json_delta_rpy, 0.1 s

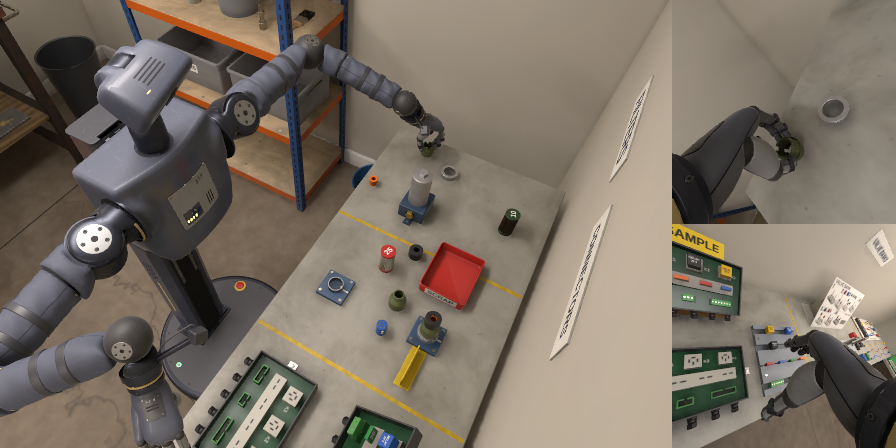R 403 -400 238, 0 0 -100, 77 -64 0, 96, tips 15 -12 123, 21 106 124, 4 106 125, -13 107 122, -28 104 102. L 454 676 52, 0 0 -100, -63 -78 0, 29, tips 15 -25 124, 24 -69 125, 6 -70 125, -10 -41 58, -21 -40 53. Base. Camera 738 -434 1141, -29 51 -81, 87 50 0

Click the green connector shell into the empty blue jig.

{"left": {"position": {"x": 0.2, "y": -2.4, "z": 22.8}, "rotation": {"roll": 0.0, "pitch": 0.0, "yaw": -2.2}, "grip": 0.14}}
